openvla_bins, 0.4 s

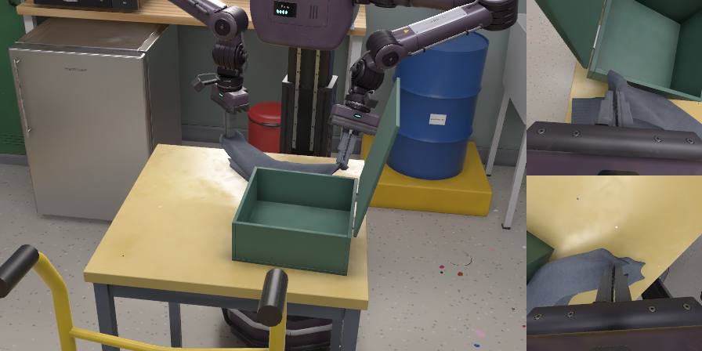R -87 -114 1665, -3 87 50, -55 -43 72, 2. L 192 -40 1556, -27 96 5, -96 -26 -11, 4. Base. Camera 862, 3 -87 -50

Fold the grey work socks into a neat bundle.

133 147 150 128 128 128 0 132 148 147 138 130 123 0 128 128 128
